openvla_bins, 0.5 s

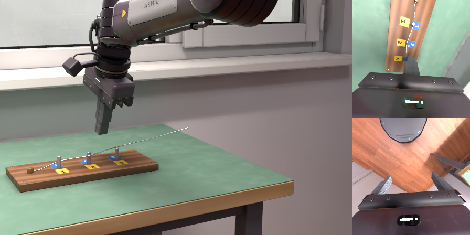R 445 16 857, 0 98 21, -96 -6 28, 110. L -148 19 1076, -20 86 46, -59 -48 65, 0. Camera 1154, 0 -98 -21

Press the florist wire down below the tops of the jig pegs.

128 128 128 128 128 128 255 83 162 112 124 112 123 0
